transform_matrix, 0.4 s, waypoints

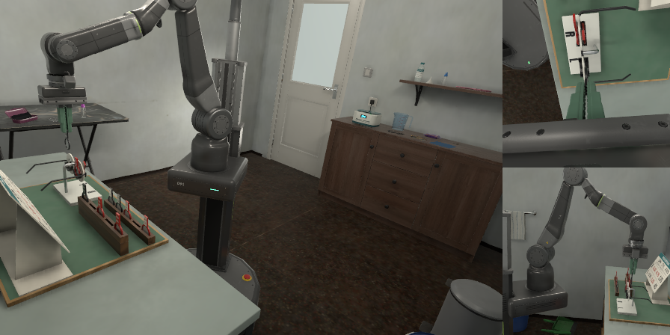R 378 -355 1033, 1 1 -100, 83 -56 0, 3. Camera 1190 299 1311, -93 -11 -35, -16 98 12
matrix: 0.559 0.829 0.006 0.378 0.829 -0.559 0.010 -0.355 0.012 0.000 -1.000 1.033; gripper: 0.003

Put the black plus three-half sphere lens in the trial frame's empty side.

matrix: 0.558 0.830 0.003 0.377 0.830 -0.558 0.006 -0.356 0.007 0.000 -1.000 1.024; gripper: 0.000
